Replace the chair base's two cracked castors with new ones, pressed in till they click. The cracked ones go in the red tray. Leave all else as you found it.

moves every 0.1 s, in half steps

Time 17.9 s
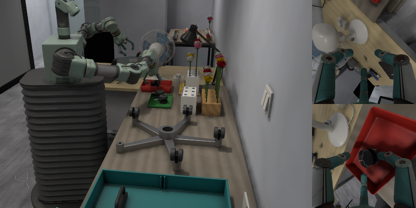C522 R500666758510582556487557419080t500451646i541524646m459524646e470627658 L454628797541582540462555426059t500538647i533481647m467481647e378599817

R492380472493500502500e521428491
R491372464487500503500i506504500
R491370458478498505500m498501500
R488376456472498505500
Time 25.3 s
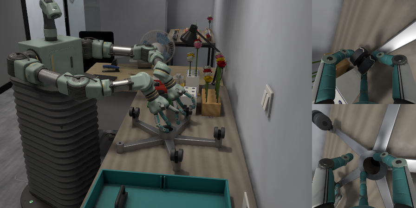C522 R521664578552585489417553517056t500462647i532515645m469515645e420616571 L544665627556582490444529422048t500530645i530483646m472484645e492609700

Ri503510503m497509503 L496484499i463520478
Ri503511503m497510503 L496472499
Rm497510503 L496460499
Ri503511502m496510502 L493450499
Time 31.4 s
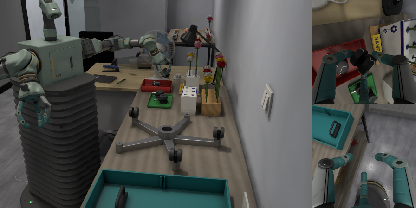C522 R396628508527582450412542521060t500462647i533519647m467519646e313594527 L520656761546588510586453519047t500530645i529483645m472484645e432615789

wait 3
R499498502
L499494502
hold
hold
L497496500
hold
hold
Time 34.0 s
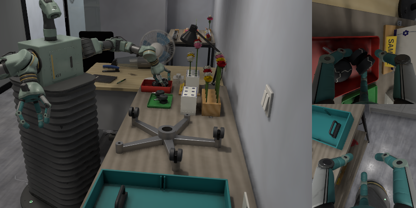C522 R397628508527582450412542521060t500462647i533519647m467519646e313594527 L518672759542589519581453535063t500538646i535479647m466480647e435616787

Lt500502501
Lt500502501m499500500
hold
hold
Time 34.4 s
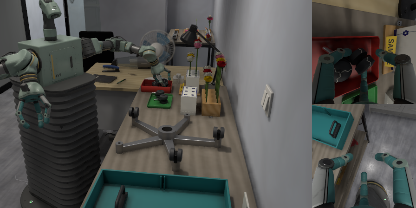C522 R397628508527582450412542521060t500462647i533519647m467519646e313594527 L518672759542589519581453535066t500540647i536479647m465480647e435616787

L496474499
L493450496t500502500i501500500m499499500
L488420495499498502500
L488406493496494505500
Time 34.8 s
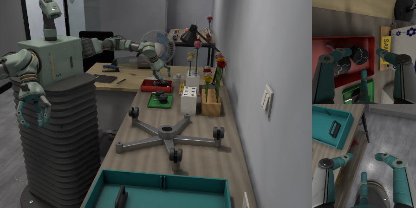C522 R397628508527582450412542521060t500462647i533519647m467519646e313594527 L517664759542589519581454536067t500542647i537479647m464479647e434614788

L490406484491488514500i499500500m499500500
L495414472485480521500
L498430459483474527500
L501442446481470531500
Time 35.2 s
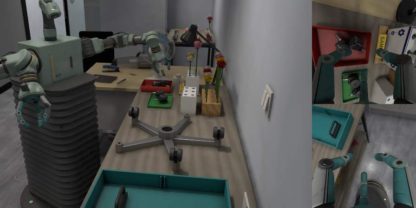C522 R397628508527582450412542521060t500462647i533519647m467519646e313594527 L516651754529594515581467549068t500542647i536479647m464479647e441609786

L501456436483468533500
L503464432485468534500
L504476427487468534500
R497498500 L504484427487468534500
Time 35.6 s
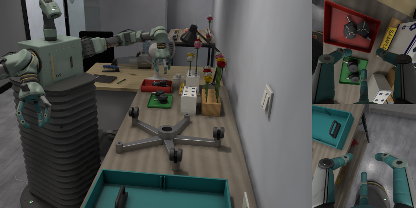C522 R397628508527582450412542521060t500462647i533519647m467519646e313594527 L516646742508599510575487565067t500542647i536479647m464479647e454603778

L503492424490468534500
L503500424490468534500
L503508424493468533500
L504516427495468535500
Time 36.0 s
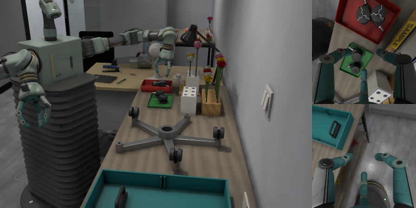C522 R397628508527582450412542521060t500462647i533519647m467519646e313594527 L517646729487599504562505578067t500542647i536479647m464479647e466599768

L503522432495468535500
L501528436496468536500
L499534445497470534500
L498538456499472533500
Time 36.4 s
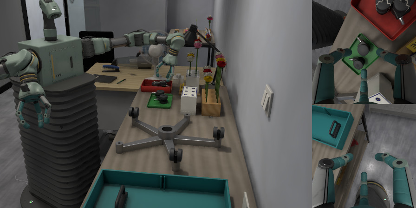C522 R397628508527582450412542521060t500462647i533519647m467519646e313594527 L517652718467594498544518588068t500542647i536479647m464479647e475599757

L496534471501478527500e531506450
L494526485502484520500
L495514493501490511500
hold
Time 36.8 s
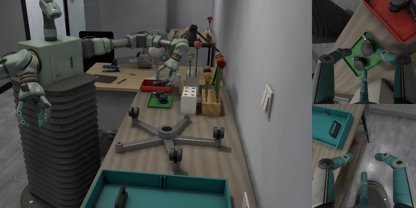C522 R397628508527582450412542521060t500462647i533519647m467519646e313594527 L516656715456590495533522592068t500542647i536479647m464479647e479600751

hold
hold
L492516501500494500500
L485536503500488500500
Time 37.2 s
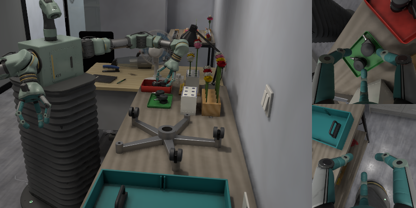C522 R397628508527582450412542521060t500462647i533519647m467519646e313594527 L516658715456590494532522592068t500542647i536479647m464479647e479601751

R499498502 L477560502500484500500
L475572502498486499500t500496500i497502500m503502500
L474572499498490499500t500493499i493505499m508504499
L478562498t500497500i497502500m503501500
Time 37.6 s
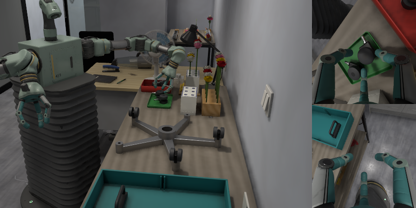C522 R397628508527582450412542521060t500462647i533519647m467519646e313594527 L512669715457590490525522594058t500538646i532482646m468482646e476606755

L484548497t500493498i491505498m509505498
L487536497t500501500i501499500m498499500
hold
L494508500
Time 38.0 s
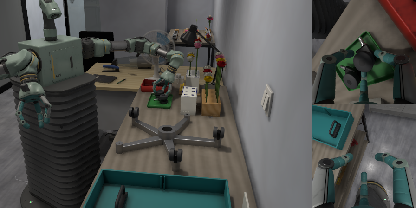C522 R397628508527582450412542521060t500462647i533519647m467519646e313594527 L510675715457590490524522594057t500537646i531482646m468482646e476609756

hold
L497498500t500496500i497502500m503502500
hold
Lt500496500
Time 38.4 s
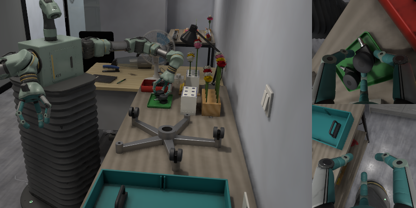C522 R397628508527582450412542521060t500462647i533519647m467519646e313594527 L510676715457590490524522594053t500535646i529483646m470483646e476609756

Lt500496500i496502500m504502500
Lt500496500
Lt500501500i497502500m503502500
Lt500501500i501500500m504502500
hold
Lm504502500
Lm504503500
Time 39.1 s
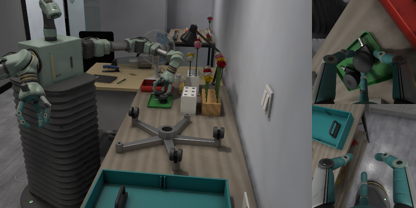C522 R397628508527582450412542521060t500462647i533519647m467519646e313594527 L510676714457590490524522594049t500534647i529484647m474484647e476609756

hold
Lt500499500i499500500m501501500
Lt500489497i488507496m511507495
Lt500480493i477513490m522514489
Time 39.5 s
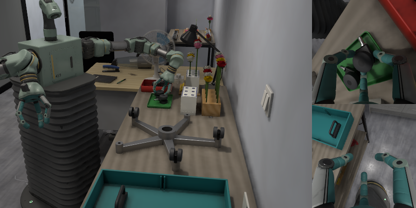C522 R397628508527582450412542521060t500462647i533519647m467519646e313594527 L510676715457590490524522594047t500533647i527485646m475484647e476609756

L499496502t500475490i471517485m529518483
L499480502i473516486m529519482
L497462500i474515487
L497450500i476515488m530519482
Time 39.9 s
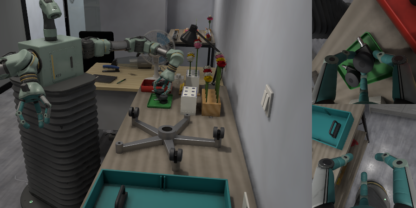C522 R397628508527582450412542521060t500462647i533519647m467519646e313594527 L510672715457590490524522594044t500532646i525485645m475485647e475608756

L497450500
L497464500
hold
L497490500
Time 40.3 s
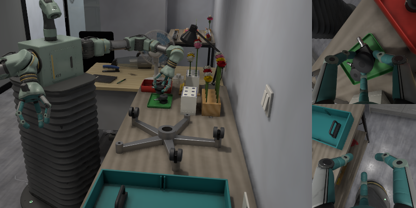C522 R397628508527582450412542521060t500462647i533519647m467519646e313594527 L510667715457590490524522594044t500532646i525485645m475485647e475606757

hold
hold
hold
L497474497495502493500
L497448495489506488500
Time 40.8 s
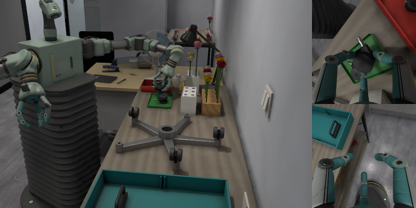C522 R397628508527582450412542521060t500462647i533519647m467519646e313594527 L510665714458590489525523594044t500532646i525485645m475485647e475606757

L496418483481512479500
L495402472476518472500
L494412466473522470500i477516489m530519481
L496432468470526470500
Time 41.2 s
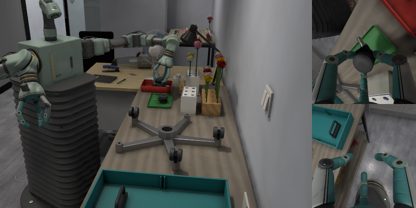C522 R397628508527582450412542521060t500462647i533519647m467519646e313594527 L510651710471594480539530587044t500532646i525485645m475485647e471602762

L498452472469526471500
L498460472469526471500
L499466473469526471500
L499468470469526471500
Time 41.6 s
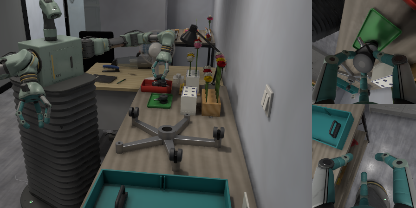C522 R397628508527582450412542521060t500462647i533519647m467519646e313594527 L511645705483593468557536574044t500533646i525485645m475485647e467602767

L500470469468524470500
L500472466468524470500
L501472464466522469500
L502474460465520470500
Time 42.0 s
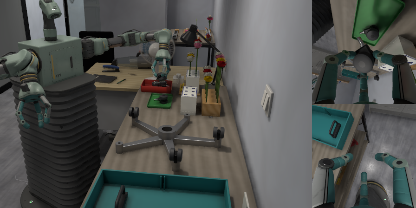C522 R397628508527582450412542521060t500462647i533519647m467519646e313594527 L512641698494588452573537558044t500533646i525485645m475485647e463602771

L505474457465518470500
L506478455465518470500
L507480451463516469500t499476490i478517488m530520480
L510480448460514469500
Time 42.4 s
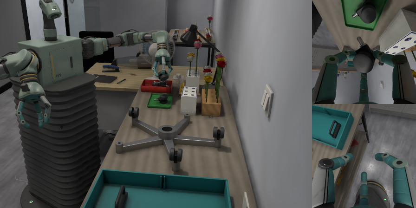C522 R397628508527582450412542521060t500462647i533519647m467519646e313594527 L513637690503576436584533543044t500533646i525485645m475485647e460602773

L512484442459510471500
L515484439459506471500
L516490435459502471500t499476490i478516489
L518490429459500471500
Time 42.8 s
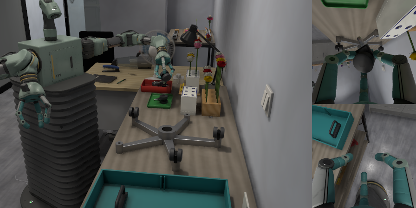C522 R397628508527582450412542521060t500462647i533519647m467519646e313594527 L517635679511558420591527532044t500533646i525486645m475485647e458603774

L522494424459494471500
L526498420459490474500
L529504415461482475500
L530508411462478476500
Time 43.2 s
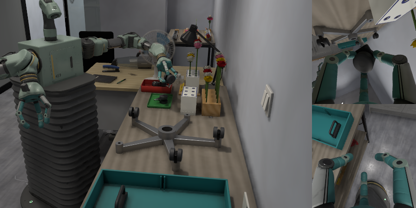C522 R397628508527582450412542521060t500462647i533519647m467519646e313594527 L522634665524536410593520532044t500533646i525486645m475485647e461605772

L533514410465470476500
L535518409468466479500t499476490i479515490
L537522409474460484500e559532429
L537526409480456486500t499476490m531521479
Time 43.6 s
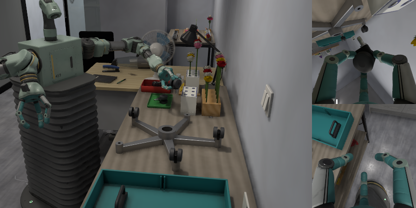C522 R397628508527582450412542521060t500462647i533519647m467519646e313594527 L529637649544517412587517547044t500533646i525485645m475485647e469611764

L539532413491452489500
L537536419498450490500
L536538426505450494500
L532542433514452496500
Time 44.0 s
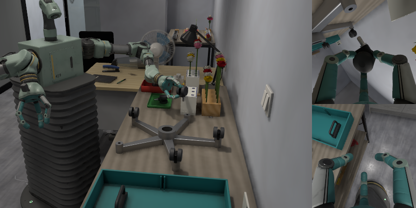C522 R397628508527582450412542521060t500462647i533519647m467519646e313594527 L536644636567513427571513569044t500533646i525485645m475485647e480615747

L528542442520454498500
L523544451526456501500
L518544463529460503500t499476491i480515491
L513542472530466504500
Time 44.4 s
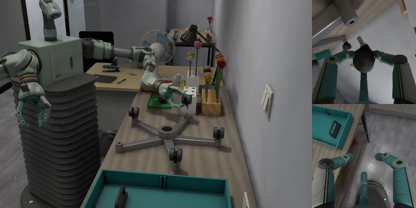C522 R397628508527582450412542521060t500462647i533519647m467519646e313594527 L541652629583523448553503585045t500533646i526486645m475485647e487619729

L507534482527472505500
L502526491523480504500t499476490e511502444
Le507498464
hold
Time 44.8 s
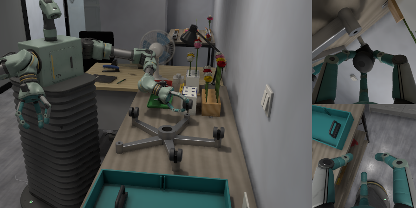C522 R397628508527582450412542521060t500462647i533519647m467519646e313594527 L542657627587530461543493590045t500533646i526486646m476485647e489620719

L500500503
hold
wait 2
L497500503499500502500
L496506505496500505500t499475490i480514491
